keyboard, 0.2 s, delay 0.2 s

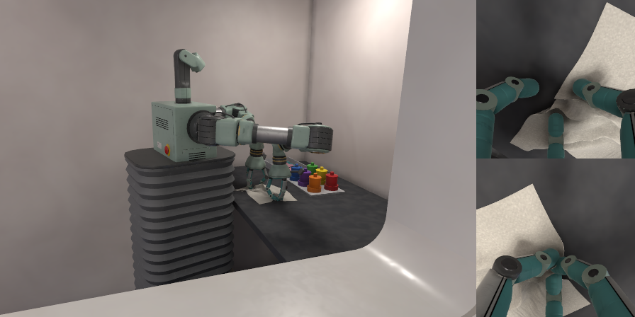R 182 502 1326, 4 99 -10, -63 -5 -78, 6, tips 0 -4 145, -6 5 144, -19 9 142. L 77 499 1500, -5 99 11, 100 5 0, 41, tips 0 29 147, 25 -14 146, -25 -14 147. Base. Camera 1396, 0 24 97, 100 -1 0

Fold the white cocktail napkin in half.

R> z10 L> d1 s1 x15 thumb 0 -4 -1 index -3 1 0 middle 2 2 -1
